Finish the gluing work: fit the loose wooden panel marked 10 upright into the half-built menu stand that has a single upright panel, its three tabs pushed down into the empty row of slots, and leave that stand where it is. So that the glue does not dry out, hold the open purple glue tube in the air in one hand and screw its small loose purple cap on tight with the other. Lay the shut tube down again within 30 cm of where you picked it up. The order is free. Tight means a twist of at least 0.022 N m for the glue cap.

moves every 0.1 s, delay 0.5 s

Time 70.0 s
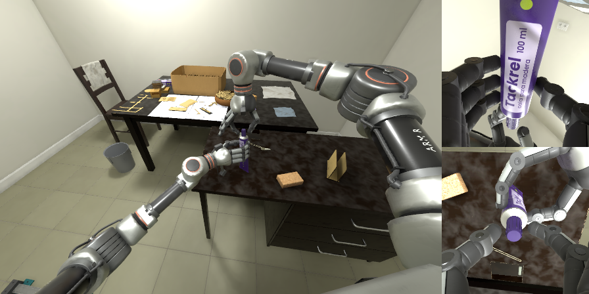C541 R523588380509599490400509503030t500475645i523593637m500522647r477592637e586534337 L524605377583498556445516582034t500529645i523477647m500477646r477478646e422624284

R502482503507501506500e515490493
R502492502505501505500
hold
L500500500
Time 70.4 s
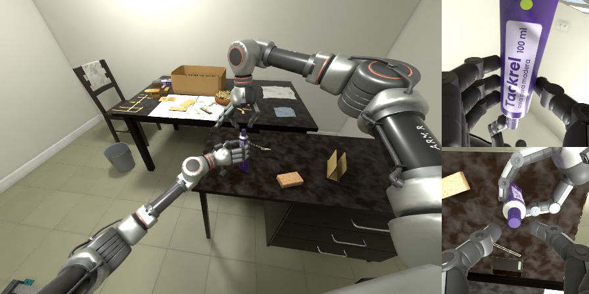C541 R523579381508599492400508503030t500475645i523602630m500523647r477602630e585530337 L524605377583498556445516582034t500529645i523477647m500477646r477478646e422624284

R499500500
B500500499
B500500490
B500500474
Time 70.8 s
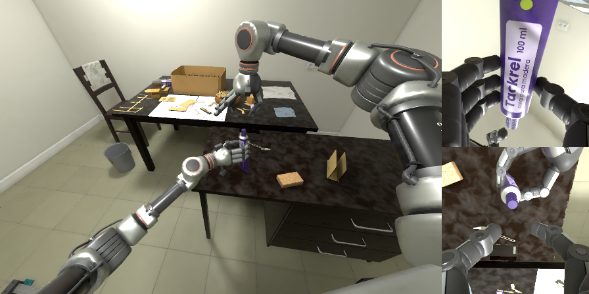C541 R523571382500600500400500504031t500475645i523603629m500523647r477602629e589526335 L524605377583498556445516582034t500529645i523477647m500477646r477478646e422624284

B500500457
B500500444
B500500438
B500500439
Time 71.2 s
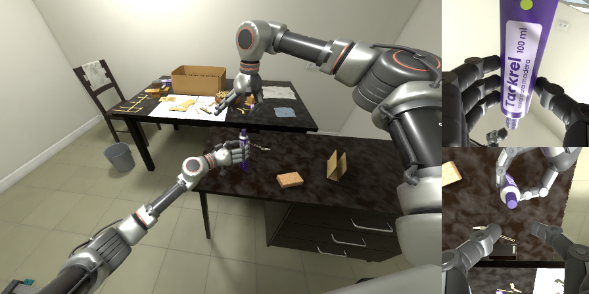C541 R523571382500600500400500504031t500475645i523603629m500523647r477602629e590526334 L524605377583498556445516582034t500529645i523477647m500477646r477478646e422624284

B500500446
B500500458
B500500474
hold
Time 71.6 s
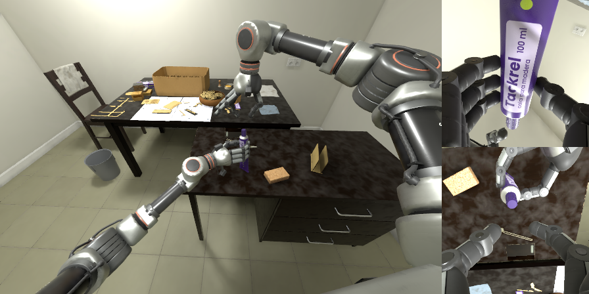C541 R523571382500600500400500504031t500475645i523603629m500523647r477602629e590526334 L524605377583498556445516582034t500529645i523477647m500477646r477478646e422624283

hold
hold
hold
Lm500504499r500503500
